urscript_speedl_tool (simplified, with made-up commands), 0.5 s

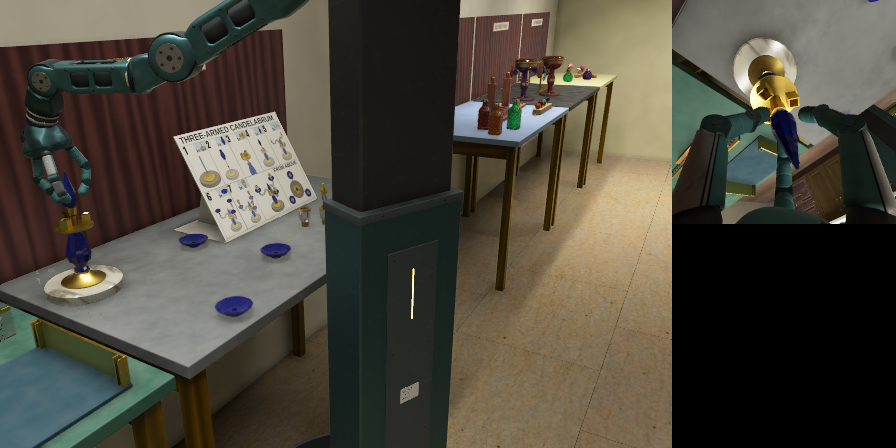R -578 362 1188, 25 97 -7, 93 -26 -25, 40, tips 0 -28 153, 25 14 152, -24 14 152. Base. Camera 587, -1 35 94, 100 2 0

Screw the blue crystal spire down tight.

speedl(in_tool([0.003, 0.002, 0.001, -0.02, -0.31, 1.19]), a=5)
rq_move(207)
set_thumb([0.000, 0.007, -0.001])
set_index([-0.011, -0.007, 0.000])
set_middle([0.014, -0.007, -0.001])
set_base([0.000, 0.000, 0.000])
